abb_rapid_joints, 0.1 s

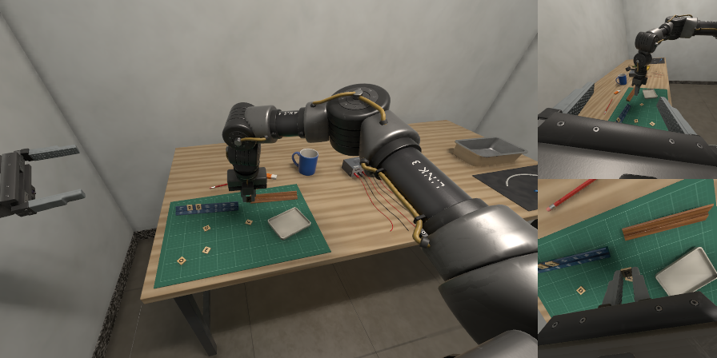R joints 101 9 -109 74 -73 3 -13, 644 -118 89, 22 -4 -97, -19 -98 0, 17. L joints 58 54 -33 93 -50 38 -135, 591 247 312, 24 -97 -7, -92 -20 -35, 110. Torso joints 645. Camera 133 -26 571, 75 -24 -62, -30 -95 0
T_ROB_R: MoveAbsJ [101.4,9.2,-109.1,74.5,-73.1,2.8,-13.4], vmax, fine, tool0;
T_ROB_R: g_MoveTo 17.3;
T_ROB_L: MoveAbsJ [58.3,54.1,-33.4,93.2,-49.6,38.1,-134.7], vmax, fine, tool0;
T_ROB_L: g_MoveTo 110.0;
Set_torso [645.1];

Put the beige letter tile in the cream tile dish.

T_ROB_R: MoveAbsJ [103.7,12.7,-114.2,74.9,-71.8,15.6,-16.8], vmax, fine, tool0;
T_ROB_R: g_MoveTo 12.8;
T_ROB_L: MoveAbsJ [58.4,54.1,-33.5,93.1,-49.6,38.0,-134.7], vmax, fine, tool0;
